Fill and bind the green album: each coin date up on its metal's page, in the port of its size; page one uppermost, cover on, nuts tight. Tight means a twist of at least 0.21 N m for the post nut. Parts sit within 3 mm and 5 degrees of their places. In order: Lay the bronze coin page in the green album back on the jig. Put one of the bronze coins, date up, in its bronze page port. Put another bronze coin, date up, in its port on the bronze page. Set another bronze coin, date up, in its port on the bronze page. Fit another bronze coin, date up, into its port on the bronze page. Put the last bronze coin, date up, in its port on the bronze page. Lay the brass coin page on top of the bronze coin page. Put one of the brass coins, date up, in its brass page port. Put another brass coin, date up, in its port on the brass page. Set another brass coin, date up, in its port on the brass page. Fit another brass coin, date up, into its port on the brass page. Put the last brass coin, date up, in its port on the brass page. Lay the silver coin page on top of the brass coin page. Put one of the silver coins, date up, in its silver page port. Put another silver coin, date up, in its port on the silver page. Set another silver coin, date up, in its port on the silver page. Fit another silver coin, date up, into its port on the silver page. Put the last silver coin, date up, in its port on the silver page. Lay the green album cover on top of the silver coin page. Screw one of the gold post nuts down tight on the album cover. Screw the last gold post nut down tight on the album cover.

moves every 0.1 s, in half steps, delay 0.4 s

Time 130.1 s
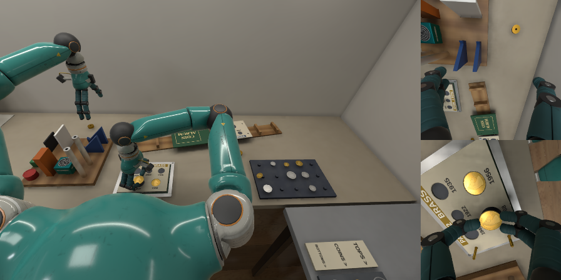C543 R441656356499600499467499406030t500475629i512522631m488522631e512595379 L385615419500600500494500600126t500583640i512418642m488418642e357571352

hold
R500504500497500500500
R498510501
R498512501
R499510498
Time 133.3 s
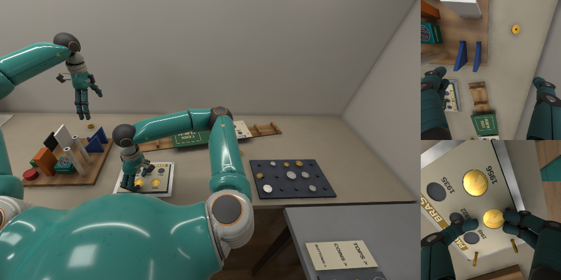C543 R441659357499600498467497406037t500472629i512526631m488526630e513597379 L385615419500600500494500600126t500583640i512418642m488418642e357571352

R545498503500470500500
R541500501500472500500t500499501
R535502501500476500500
R525502502500484500500
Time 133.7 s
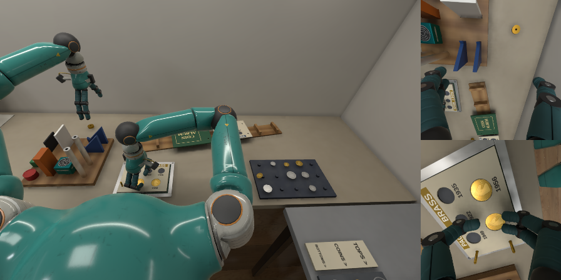C543 R445656357499600498475497403033t500475629i512525630m488524630e517596379 L385615419500600500494500600126t500583640i512418642m488418642e356571352

R517504501
R508504501499498498500
hold
hold
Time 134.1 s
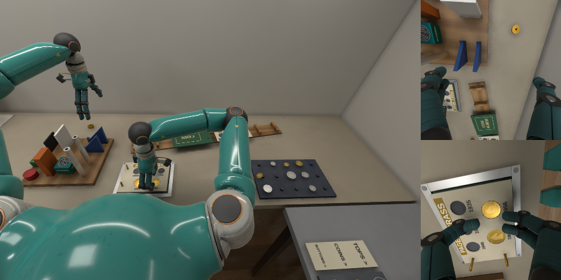C543 R454656357499600498495498400034t500474629i512525630m488525630e526597379 L385615419500600500494500600126t500583640i512418642m488418642e356571352

hold
hold
R499504498503500500500
R499508498
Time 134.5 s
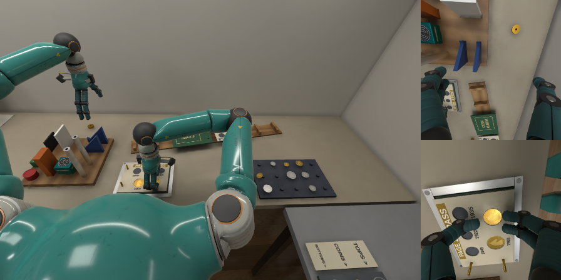C543 R456656357500600497498497400034t500474630i512525630m488525630e528597378 L385615419500600500494500600126t500583640i512418642m488418642e356571352

R500510497
R502508499
R500504497
R499502493
R498500489
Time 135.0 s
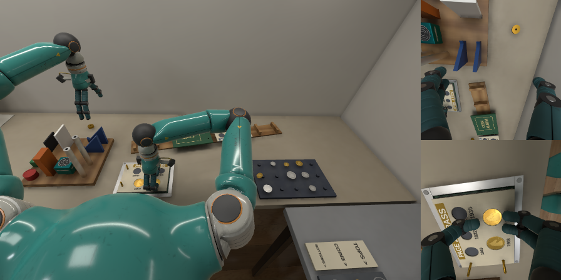C543 R456657357500600498498498400034t500474630i512525630m488525630e528597378 L385615419500600500494500600126t500583640i512418642m488418642e357571352

R498500491
R500500494
R504500499
hold
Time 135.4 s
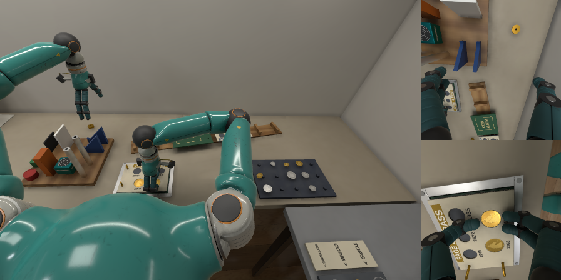C543 R456658356500600498498498400034t500474630i512525630m488525630e528598378 L385615419500600500494500600126t500583640i512418642m488418642e357571352

R500498500
R497494503e500492500
R498490504e502486499
R501492504
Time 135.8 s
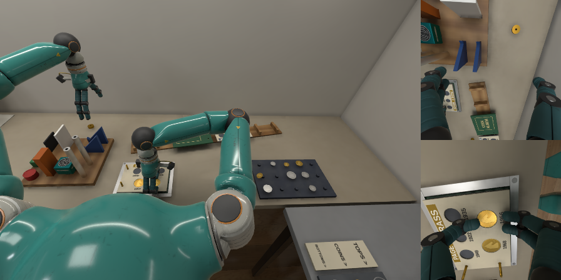C543 R456658355500600498498498400034t500474630i512525630m488525630e527598379 L385615419500600500494500600126t500583640i512418642m488418642e357571352

R501496502
R500498500
hold
hold
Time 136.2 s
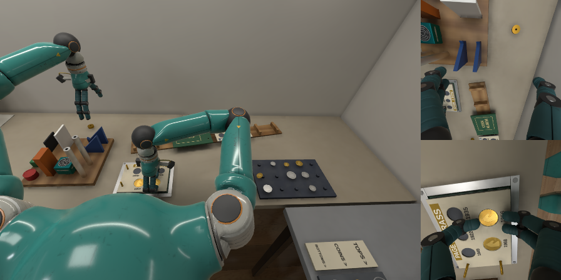C543 R456657355500600498498498400034t500474630i512525630m488525630e527596378 L385615419500600500494500600126t500583640i512418642m488418642e356571352

hold
R500490500t500502499i500499500m500499500
R507480502t500504499i500498500m500498500
R529474506t500501499i500499500m500499500
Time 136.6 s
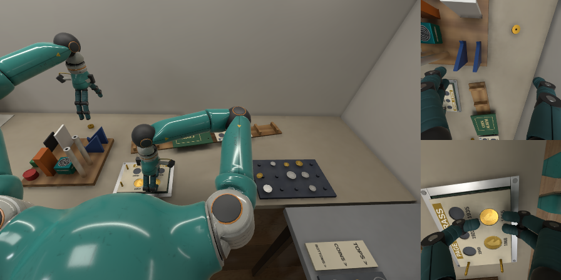C543 R456656356500600498498498400034t500474630i512525630m488525630e528596378 L385615419500600500494500600126t500583640i512418642m488418642e356571352

R555476511t500499500
R580484515
R596490519t500499501
R606494522
R608496523
